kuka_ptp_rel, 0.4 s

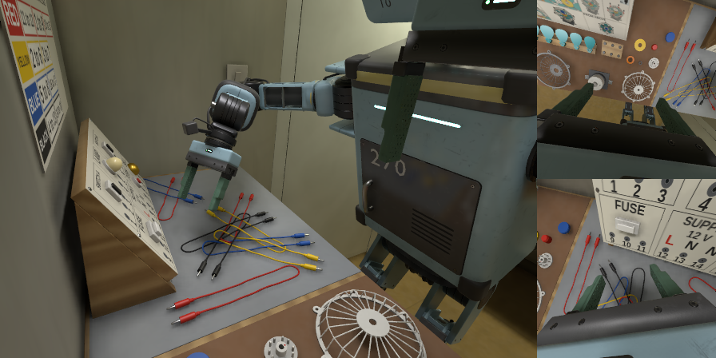R joints 93 65 -78 128 64 -64 35, 472 -227 137, 46 27 -84, 51 -86 1, 79. L joints 148 47 -98 109 122 -101 63, 398 220 369, 0 0 -100, 0 -100 0, 110. Torso joints 463. Base. Camera 621 319 441, -47 -79 -41, -87 48 7

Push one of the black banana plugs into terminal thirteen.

R: PTP_REL {A1 -9.33, A2 -3.21, A3 -3.38, A4 -5.40, A5 -6.06, A6 19.92, A7 -14.40}
R: GRIP(22.1)
